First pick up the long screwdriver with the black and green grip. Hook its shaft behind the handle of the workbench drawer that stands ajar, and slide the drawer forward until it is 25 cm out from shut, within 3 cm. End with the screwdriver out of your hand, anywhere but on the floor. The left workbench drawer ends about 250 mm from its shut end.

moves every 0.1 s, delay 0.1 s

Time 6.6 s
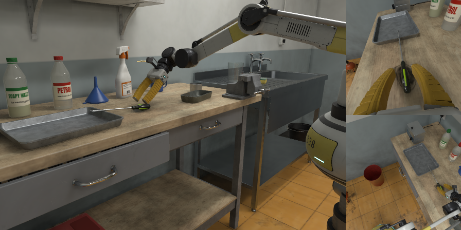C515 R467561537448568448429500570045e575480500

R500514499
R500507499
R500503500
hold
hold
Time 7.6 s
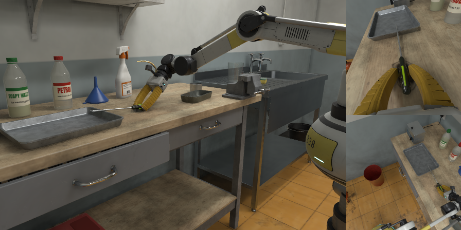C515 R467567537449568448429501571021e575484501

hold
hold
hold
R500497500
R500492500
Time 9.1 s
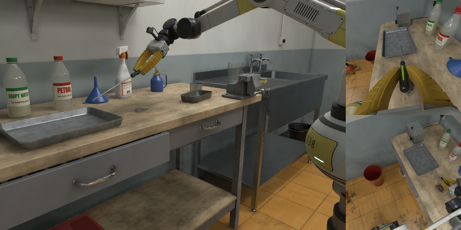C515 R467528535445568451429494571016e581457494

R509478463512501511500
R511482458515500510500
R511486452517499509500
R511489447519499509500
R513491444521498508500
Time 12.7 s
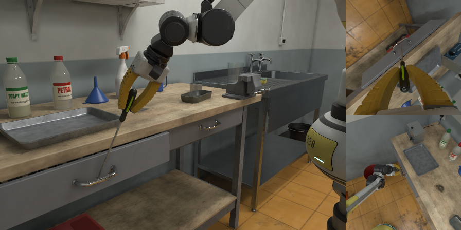C515 R469545438449583521418460459016e585426432

R488529496500500500500
R492527494502500502500
R495526492504500504500
R501522489506500506500
R505519487508500508500
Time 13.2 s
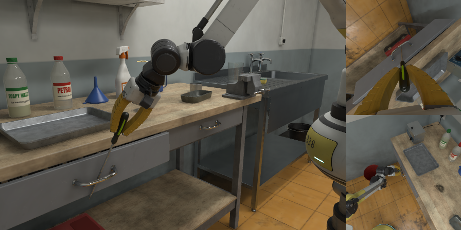C515 R464561435446581524419459457016e573437429

R510513486508500507500
R513509484506500506500
R518505482503500503500
R522502477
R527502472
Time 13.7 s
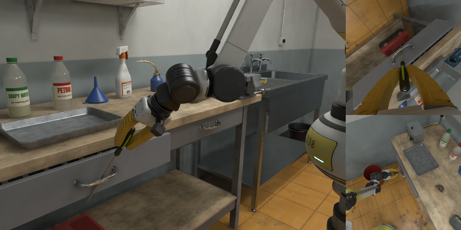C515 R469567428437571532425455452016e570442421

R529502469
R530502468
R530502468
R530502469
R529502469
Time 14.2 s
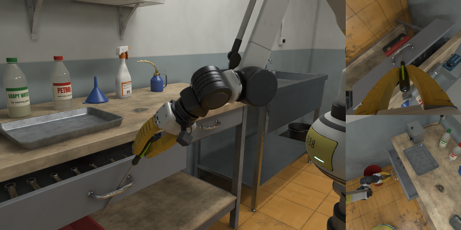C515 R484567413437571532425455452016e575439412

R526503472
R522503475
R517502481
R512502486
R507502492500500500500
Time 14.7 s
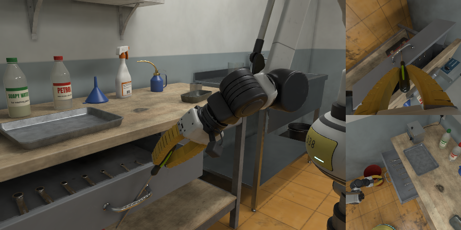C515 R497567400437571532425455452016e581438403

R503502496
hold
hold
R501498499500500499500
R503492500499500498500
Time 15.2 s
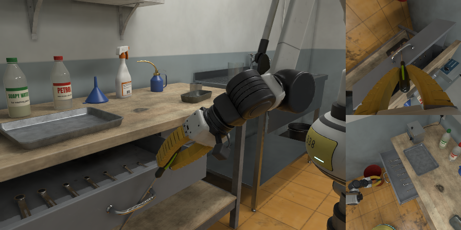C515 R499567398437571532425455452016e581438402

R508478503497500497500
R511466506495500496500
R512459509495500495500
R512457510495500495500
R512455510495500496500
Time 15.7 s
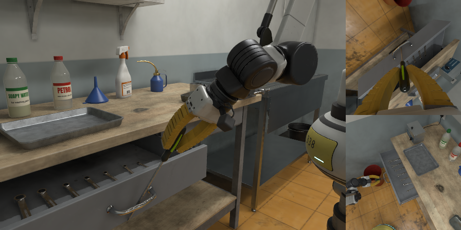C515 R503554400442577528421457455016e592425410

R512454511495500498500
R512455512493499502500
R510459516491498507500
R504466527487499511500
R497475539484502515500
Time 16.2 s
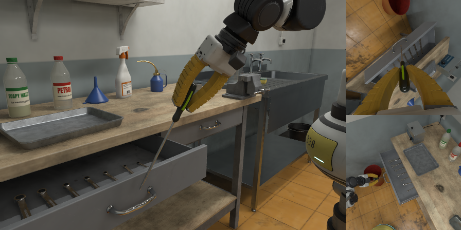C515 R509531407443580518421453459016e617410426

R490483548482506515500
R485488552482509513500
R483492556483512510500
R481495559483514507500
R481497559482515505500
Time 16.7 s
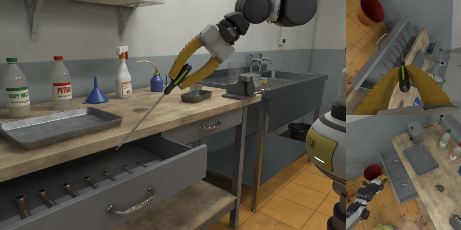C515 R504522431427569501432428487016e627407436

R480499560482514503500
R480500560482513501500
R479501559481512499500
R478502560480511498500
R478503559480509498500
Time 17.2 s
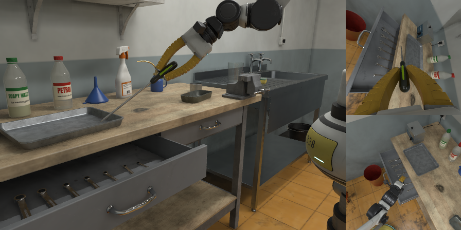C515 R494521462425565495436428528016e617410445

R479503558481507497500
R479503559481506496500
R479504560480505495500
R479505559481503495500
R479506558482501494500
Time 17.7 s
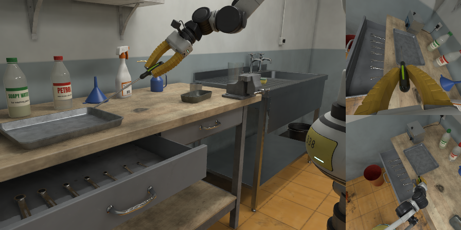C515 R483523490427566482437447557016e602419462

R480508557483501492500
R481510554484500491500
R483512550486499491500
R485515543489499492500
R487518538490500492500
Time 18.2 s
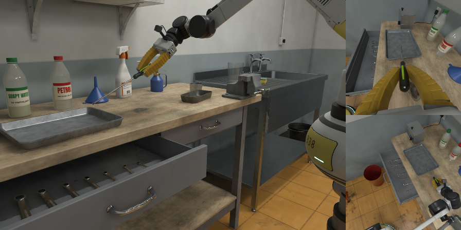C515 R472527520437567461432477570016e587440484

R489525530491500492500
R492533523492500492500
R496539512
R499541504499501498500
R501540500
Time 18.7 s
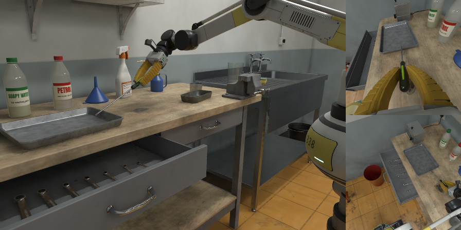C515 R466543536448568448429500571016e578468498

R500540500
R500536500502499498500
R500530499
R500525499502500497500
R499519500
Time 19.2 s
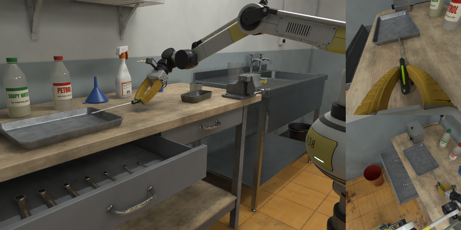C515 R467562536448568448429500571019e575479500

R500513500
R500506500
R500503500
hold
hold
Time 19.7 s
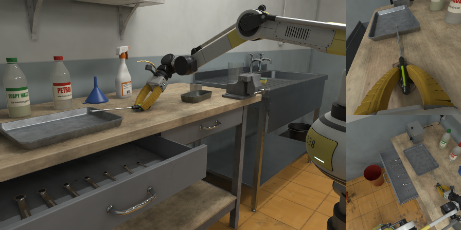C515 R467567536449569449430501571019e574483500

hold
R500501500500500500526
hold
hold
hold
hold
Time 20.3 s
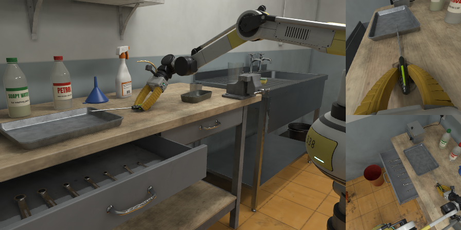C515 R467568536449568448430501571035e575484500

hold
R500498500500500500514
R500493500
R501482501500500500515
R503467503
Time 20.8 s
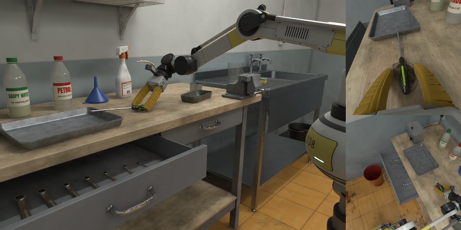C515 R467566536449569448430501571060e575482500

R507456507500500500516
R511452511
R515451515
R518452518
R518457517
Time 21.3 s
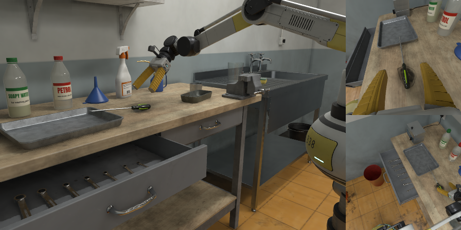C515 R471545541449569449430501571090e579469500

R516463515
R511473511
R506484506
R502493503
hold
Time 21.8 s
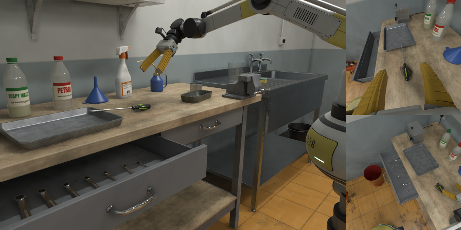C515 R478527547449569449430501571090e584461501

hold
hold
hold
hold
hold
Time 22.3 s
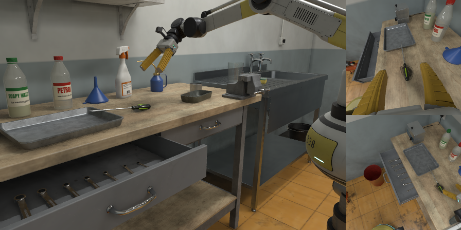C515 R478527548449569448430501571090e585461501

R500500500
hold
hold
hold
hold
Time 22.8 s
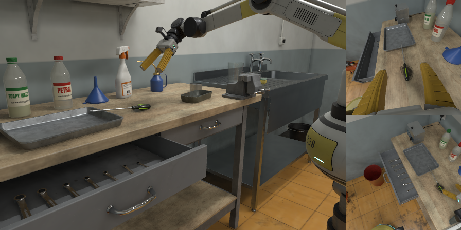C515 R478527548449569448430501571090e585461501

done
